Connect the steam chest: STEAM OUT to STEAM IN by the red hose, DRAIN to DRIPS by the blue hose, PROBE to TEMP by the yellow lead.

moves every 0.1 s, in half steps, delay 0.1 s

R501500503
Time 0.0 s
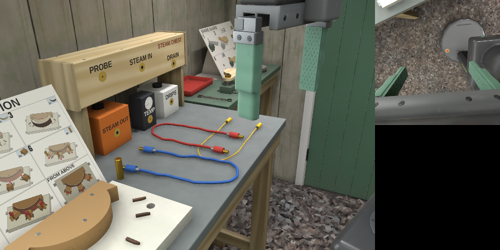C523 R527528338500600500572500569110e611451373

B502496500
B508484500
R502498504 B516470500
B522460500
B524456501
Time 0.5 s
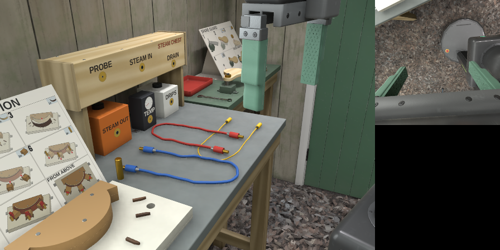C523 R531528347500600500572500569110e614451380

B523458501
B518466500
B511478500
hold
hold
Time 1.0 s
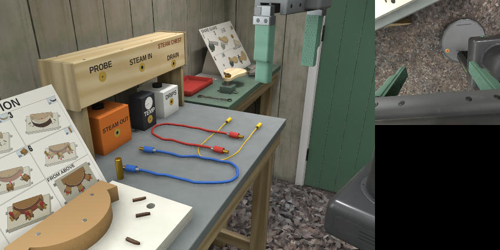C523 R537527368500600500572500570110e620451402

hold
hold
hold
hold
hold
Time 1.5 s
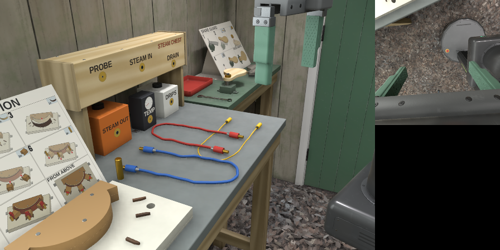C523 R537528367500600500572500570110e620451401

R497510521502510501460
R491524546504522500460
R484538570507534500460
R478548584507544500500
R477554593508548498460
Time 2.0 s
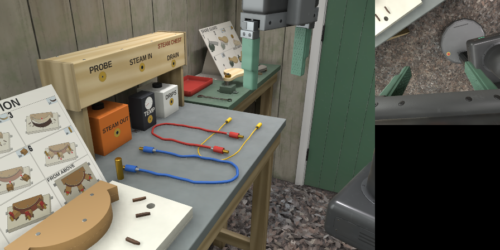C523 R533536380501600504587497550074e618450399

R478556596510550494474
R476554595511550493500
R476554595510548494500
R478554596510548494500
R478552596511550493500
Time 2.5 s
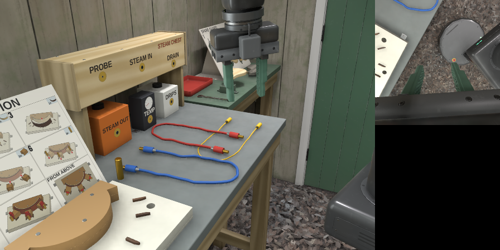C523 R527551406511599510599489504048e602451395

R479552594511550493500
R479552594511550493500
R480552595510548492500
R480552595510548492500
R480552595511550493500
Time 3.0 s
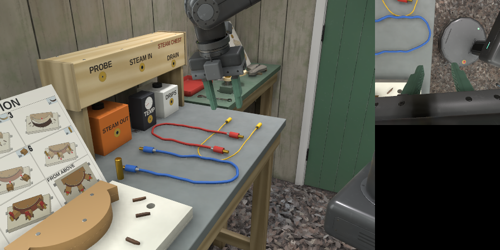C523 R521564429523597510591483462048e583454399

R480550595510550494500
R483550595509548493500
R484552593510548492500
R484554590510550492500
R486552587511550493500
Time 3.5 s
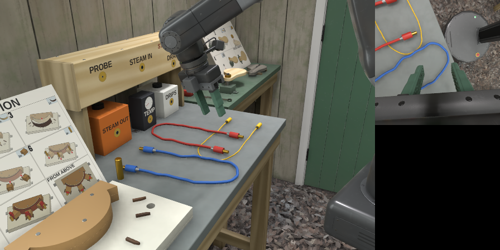C523 R516578455534594505561482423048e560465413

R489552584511548493500
R492552579510548492500
R494552573509548493500
R495550562509548493500
R500544547507544492500
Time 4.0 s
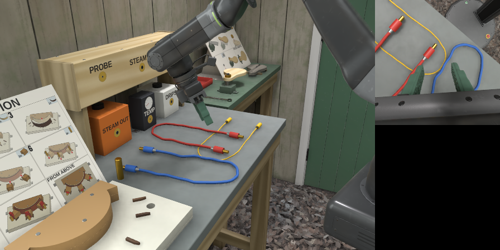C523 R513593477541591494518486403048e545482431

R504536533505538491500
R506524517501530494500
R506516506499522497500
R504508500501510498500
hold
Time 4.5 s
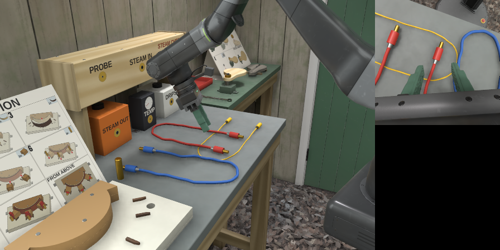C523 R513601484544588484487488402048e540492442

R501498498500500500500
hold
R503502499500500500494
R513518494
R523536488
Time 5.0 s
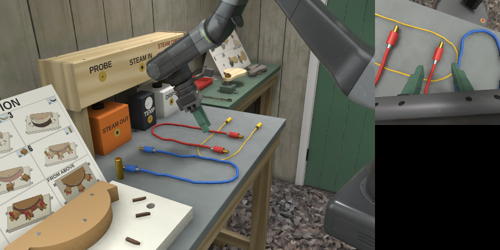C523 R514603483544588484487488402043e540493442

R529550487501498503500
R529554487
R528550489
R523542493
R515528495
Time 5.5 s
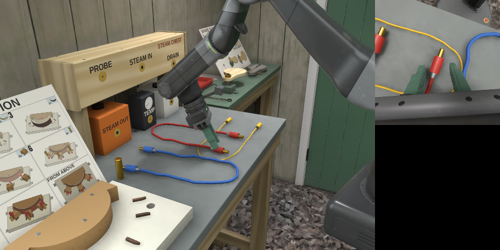C523 R521616480544589484488488401042e538495443

R509514496
hold
hold
R503498499500500500460
R501498498500500500460
R501498498500500500460
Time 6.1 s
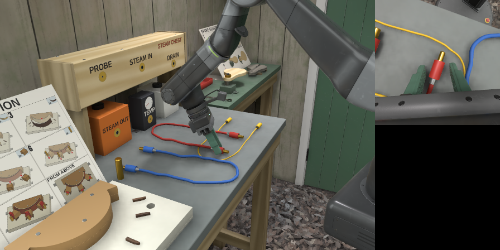C523 R522619480543589484488488401034e538497444

R502500501500500500466
R502500501
hold
hold
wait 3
R495476504500496500500
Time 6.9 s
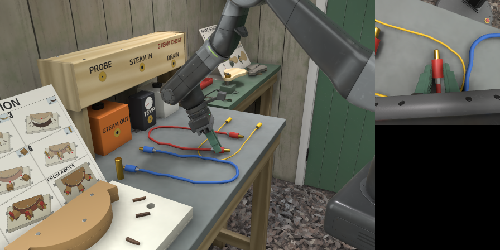C523 R522619480544589484488488401019e538497444

R489448510500488500500
R487420525502474501500
R484404542503462502500
R482402554503454502500
R480412560502448504500
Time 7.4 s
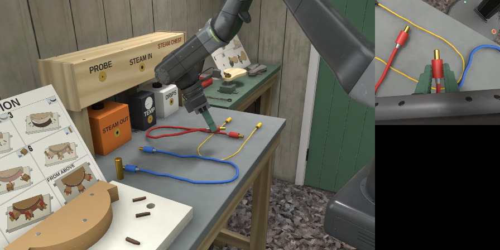C523 R518600487545589496511490401019e542490440

R478424561504446505500
R477432558506446506500
R475438557503446507500
R473446556503446507500
R473452554503446507500
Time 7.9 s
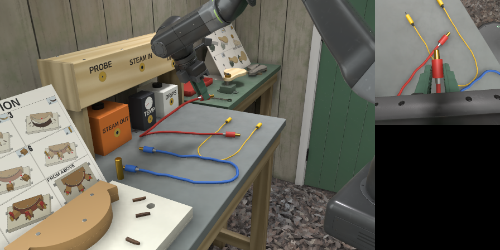C523 R511581504536591520559494419019e548482438

R471456548501446505500
R470462543501446505500
R470466538501446505500
R469470533500446504500
R468472530500446504500
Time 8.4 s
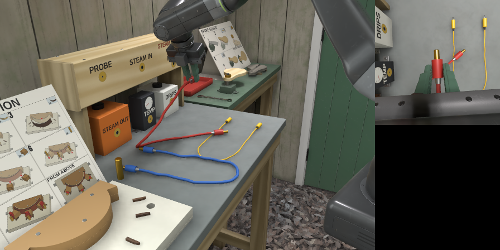C523 R501570517515592535593498464019e553479438

R467476524500446504500
R467478520501446503500
R466482515501446503500
R464484509501446503500
R465486505503446502500
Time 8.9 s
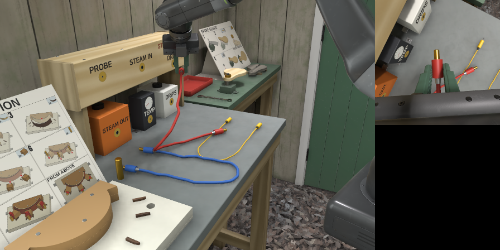C523 R491565523493592538599501516019e555477438

R465488500503446502500
R465492496503446502500
R465494493503446502500
R465496488505446503500
R466498487505448503500
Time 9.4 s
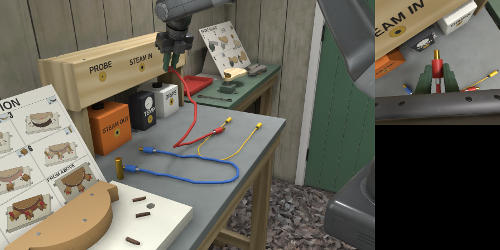C523 R481563521473590533578500563019e556477439

R468498488503452502500
R470500492502456504500
R477500496501466503500
R484498500500476500500
R491496499500486500500
